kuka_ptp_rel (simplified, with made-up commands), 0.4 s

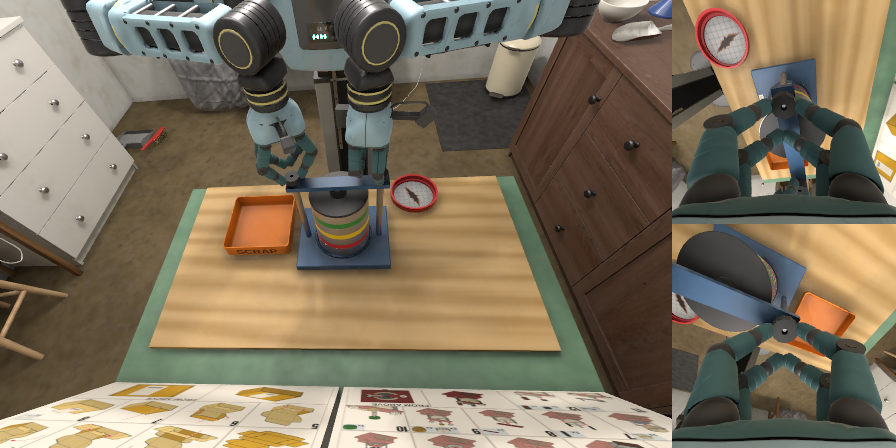R joints 104 34 -94 102 -79 91 -46, 452 -95 1022, 1 0 -100, 41 -91 1, 19, tips 18 -17 130, 19 19 131, -19 5 126, -19 -6 127. L joints 98 24 -88 93 -82 95 59, 466 49 1022, 0 0 -100, 98 -18 0, 19, tips 19 17 130, 19 -18 131, -19 -6 127, -19 6 127. Torso joints 688. Base. Camera 853 37 1404, -58 -9 -81, -3 100 -9

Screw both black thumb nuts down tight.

R: PTP_REL {A1 2.69, A2 -3.28, A3 -3.22, A4 -2.22, A5 2.21, A6 -2.35, A7 50.44}
R: GRIP(4.5)
L: PTP_REL {A1 -1.82, A2 3.06, A3 2.23, A4 4.13, A5 -1.03, A6 1.18, A7 -49.25}
L: GRIP(4.0)
